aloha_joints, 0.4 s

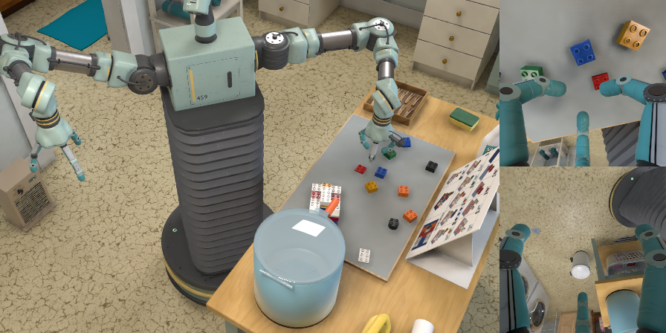R joints 7 114 8 109 -102 118 70, 320 -477 340, 0 0 -100, 0 100 0, 142, tips 0 -82 147, 71 41 147, -71 41 147. L joints 83 93 -95 117 -123 94 -41, 314 495 81, 0 -1 -100, 80 -61 0, 48, tips 0 32 132, 27 -16 132, -28 -16 132. Torso joints 403. Base. Camera 1474 -262 1426, -66 18 -73, 28 96 -1
[1.457, 1.621, -1.665, 2.040, -2.151, 1.649, -0.719, 0.34, 0.000, 0.032, 0.132, 0.027, -0.016, 0.132, -0.028, -0.016, 0.132, 0.124, 1.996, 0.138, 1.894, -1.773, 2.059, 1.230, 1.00, 0.000, -0.082, 0.147, 0.071, 0.041, 0.147, -0.071, 0.041, 0.147, 0.403, 0.000, 0.000, 0.000]

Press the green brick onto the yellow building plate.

[1.389, 1.737, -1.687, 1.851, -2.065, 1.512, -1.048, 0.34, 0.000, 0.033, 0.133, 0.027, -0.016, 0.132, -0.028, -0.016, 0.132, 0.120, 1.997, 0.139, 1.893, -1.773, 2.058, 1.230, 1.00, 0.000, -0.082, 0.147, 0.071, 0.041, 0.147, -0.071, 0.041, 0.147, 0.403, 0.000, 0.000, 0.000]
